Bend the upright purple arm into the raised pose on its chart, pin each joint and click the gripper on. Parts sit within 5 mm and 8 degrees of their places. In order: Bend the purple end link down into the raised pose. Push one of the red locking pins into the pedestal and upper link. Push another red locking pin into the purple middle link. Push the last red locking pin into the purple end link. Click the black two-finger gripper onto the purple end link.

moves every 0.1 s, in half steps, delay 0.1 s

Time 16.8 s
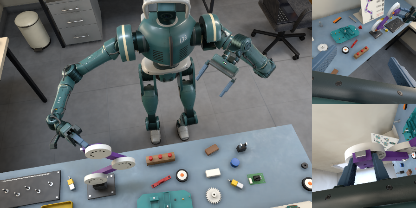C558 R418749351580501439499600500034e379756459 L545717402441555441426492567110e620746451

R516480501502498492500
R516478501
R512482502502498492500
hold
hold
R512482502
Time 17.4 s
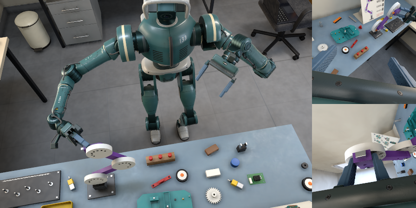C558 R419748351580501439499600500034e379755459 L545717402441556441426492567110e620746451

R514482501502498490500
R512482502
hold
hold
R506492500500498496500
R502498500500498500518
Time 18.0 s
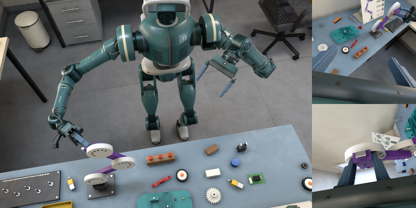C558 R419747351580500439500600501034e379755459 L545717402441555441426492567110e620746451

R500502500
R502506500502498500500
hold
R500500506
R491500526
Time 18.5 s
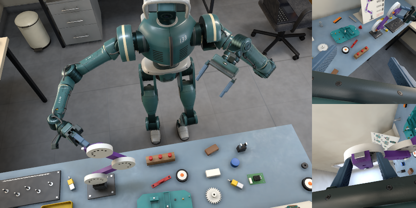C558 R419748351580501440500600501052e379755459 L545718402441555441426492567110e620746451

R484502549e472462555
R492512552506504496500
R519542537520510487500
R545570520533516477493
R556580510539522473500
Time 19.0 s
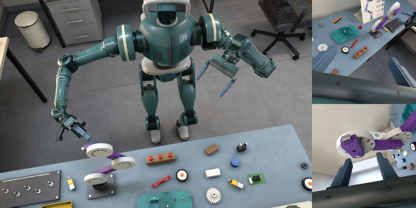C558 R422756361575502434510599514052e374749472 L545718402441555442426492567110e620746451

R560578504541528472500
R562574502543530474500
R562568504543530476500
R558562506543532476500
R556558508545532480500
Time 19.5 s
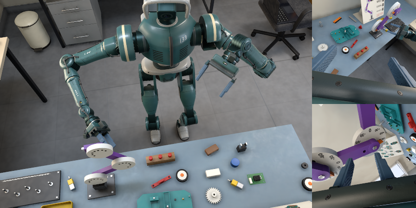C558 R438775362556515419540581543045e375753473 L545718402441555441426492567110e620746451

R552554510545530482500
R548550510545530484500
R548550512547528484500
R551548516550526486500
R553546516552526488500
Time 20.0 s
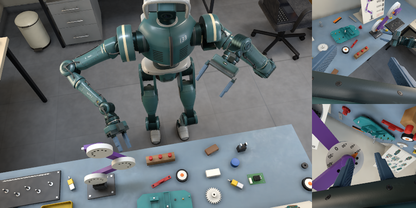C558 R453789365538543418566550557045e378755462 L545718402441555441426492567110e620746451

R553542516552524490500
R555540514552524490500
R553540514552524490500
R552542512552524490500
R548542510550524492500
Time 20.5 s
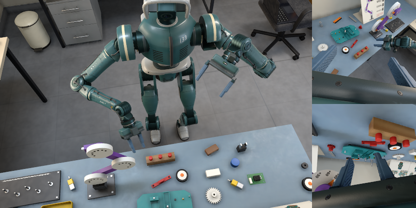C558 R467800369528575439582514555045e392769446 L545718402441555441426492567110e620746451

R540542503542520494500
R532540497532516497500
R518526495516510499500
hold
R500500500500500500500
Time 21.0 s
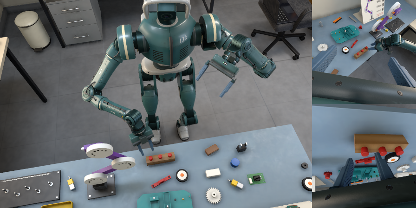C558 R475808369523587456589500546045e403774438 L545718402441555441426492567110e620746451

hold
hold
R506514490500500500497
R511530480500500500492
R515536475
R513536477500502500495
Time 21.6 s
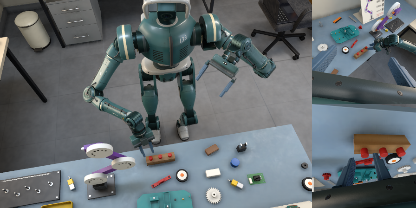C558 R476812366523587456589500546037e406776437 L545718402441555441426492567110e620746451

R509528484
R506522490
R504512494
hold
hold
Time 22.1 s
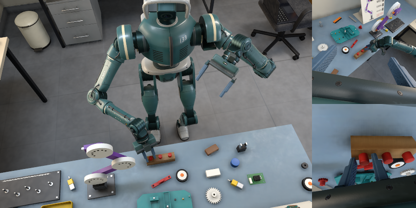C558 R478818363523587456589500546032e409778436 L545718402441555441426492567110e620746451

R498500500500500500468
hold
hold
hold
hold
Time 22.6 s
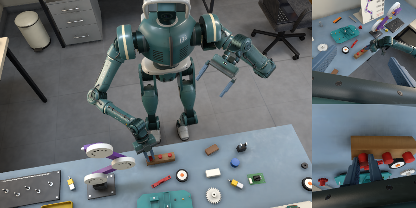C558 R478818363523587456589500546018e409778436 L545718402441555441426492567110e620746451

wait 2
Re492482490
Re487472486
R500488500
R500442500
R496406498500500494500
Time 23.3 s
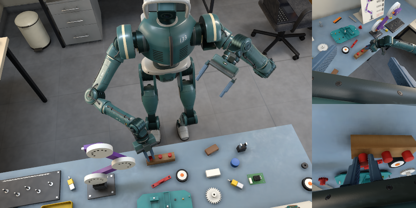C558 R478813363523587456589499546018e407773434 L545718402441555441426492567110e620746451

R478418493499502474500
R463450485498504454500
R453474482496508446500
R449484482492512446500
R445488482488516446500
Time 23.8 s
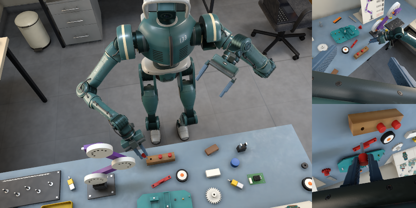C558 R468799359551571451585467541018e394769445 L545718402441555442426492567110e620746451

R441488482484520449500
R437488484482526451500
R437490486482530455500
R440494490482532459500e480506557
R440498494481536461500
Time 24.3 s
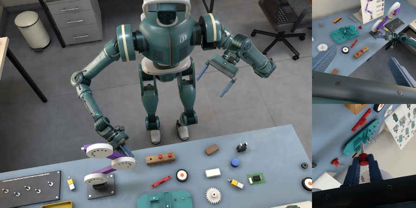C558 R452797355560536428572437529018e385770462 L545718402441555441426492567110e620746451

R442500496481540461500
R444500498483540463500
R442502502483542467500
R440502504483544469500e581594569
R444500506485542471500e606600564
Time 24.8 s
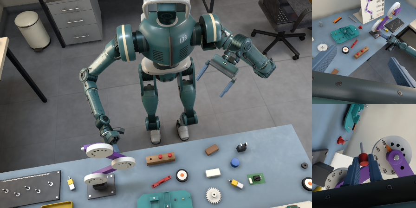C558 R436797356534505406557420516018e396787479 L545718402441555442426492567110e620746451

R448502506487540474500e582564543
R450500508485540475500e561538528
R448500508483544473500e569538521
R450498510483546473500e583542515
R454496506485546475500e586538501
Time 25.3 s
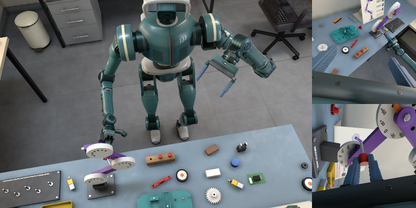C558 R422797359494488401541409509018e416801488 L545718402441555441426492567110e620746451

R462498497489542476500e584532487
R474500487493536482500
R485502487498524488500
hold
R500500500500502500500
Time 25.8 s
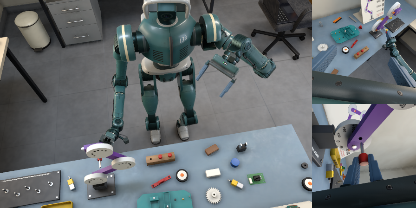C558 R416797357466485407529404505018e432806483 L545718402441555441426492567110e620746451

hold
hold
R502500496
R504500492502500500500
R504498490502502500500
R504498490
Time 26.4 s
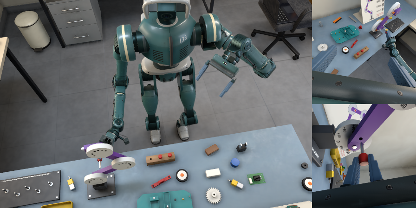C558 R416797356466486407530405504018e434807482 L545718402441555441426492567110e620746451

R502500490
R502500490
R502500488
R502500488
R502500490
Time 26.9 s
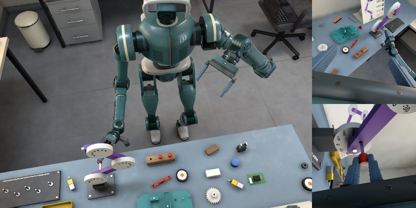C558 R417797353465486407530405504018e434807479 L545718402441555441426492567110e620746451

R502500490
R502500488
R502500488
R502500490
R502500490
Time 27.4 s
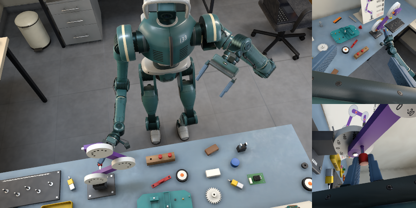C558 R417797350465486407530405504018e435806476 L545718402441555441426492567110e620746451

R502500488
R502500488
R502500490
R500500490
R500500490
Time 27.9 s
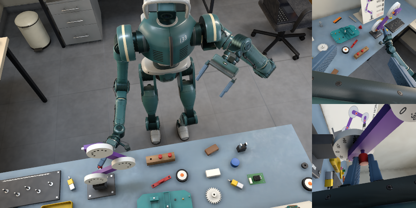C558 R418797347465486407530405504018e435806473 L545718402441555441426492567110e620746451

R502500490
R502500488
R502500488
R500500492
hold
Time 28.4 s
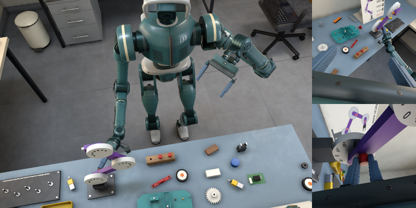C558 R418797345465486407530405504018e435806470 L545717402441555441426492567110e620746451

hold
R500500498500500500510
R500500500500500500506
hold
R500498508
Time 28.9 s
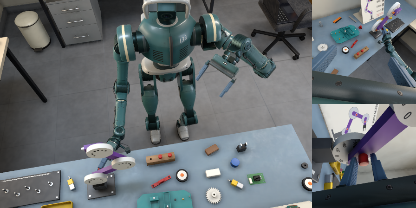C558 R418797344465486407530405504024e435806470 L545718402441555441426492567110e620746451

R495498536
R492500562500498502500
R506502562502482512500
R528502541505464524521
R543504522509456530500
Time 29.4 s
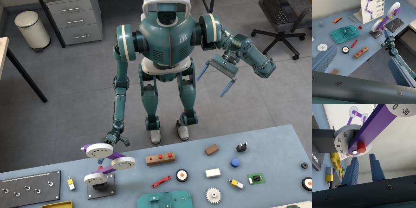C558 R419797356475485404535406505024e427805485 L545717402441555441426492567110e620746451

R548506512513454532500
R554504510515456531500e418464507
R554504510515458533500e430464499
R556502508513458536500e468482495
R558500510511458536500e488492490
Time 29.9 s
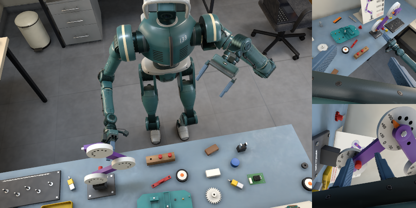C558 R432798359518497402558419513045e409797487 L545718402441555441426492567110e620746451

R562502512513458536500e477486483
R564502512513458536500e461476471
R568506511513460538500
R572508511515462537500
R577512513517464539500
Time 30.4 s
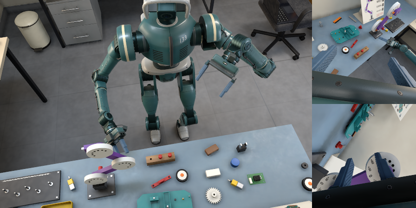C558 R450799362551521417574439530045e401792479 L545718402441555441426492567110e620746451

R577516515520468541500
R577518515522474545500
R575518515524480547500
R571516517524486547500
R567512522522488549500e549500418
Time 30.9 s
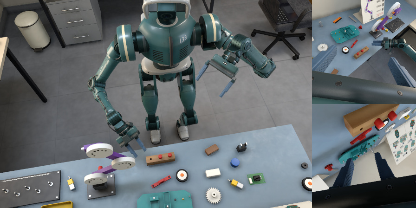C558 R471804366553558438584465540045e404790460 L545718402441555441426492567110e620746451

R561508524520492551500
R555506524520494551500
R545510516516496543500
R532516507511498532500
R518514503507500518500
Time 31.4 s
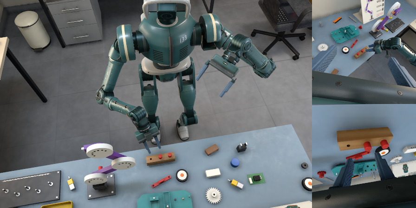C558 R486806371525584453591496542045e420788441 L545718402441555441426492567110e620746451

hold
hold
hold
R508516490500500498497
R513532479500500500492
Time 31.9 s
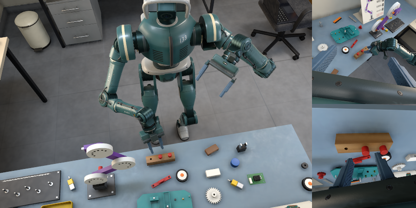C558 R487807371521586454591500542045e422788440 L545718402441555441426492567110e620746451

R515540475
R513536477500500500495
R509530484
R506522488
R504512494
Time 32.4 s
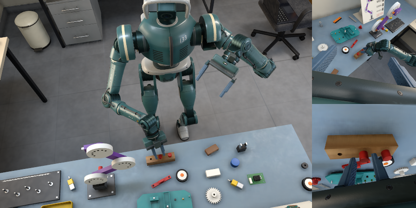C558 R490817365521586454591500542032e426790439 L545718402441555441426492567110e620746451

hold
hold
R500500500500500500468
hold
hold
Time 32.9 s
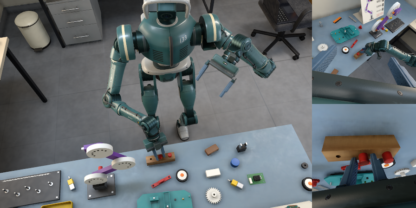C558 R491818365521586454591500542019e426790439 L545718402441555441426492567110e620746451

hold
hold
hold
R500448500
R496398500496500498500
R480396499480496489500
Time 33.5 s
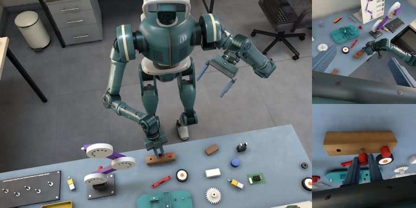C558 R490807365522586453591500542018e426787436 L545718402441555441426492567110e620746451

R462424495463494481500
R448446496451494478500
R444458500447496478500
R442466504445498480500
R440466506445500482500
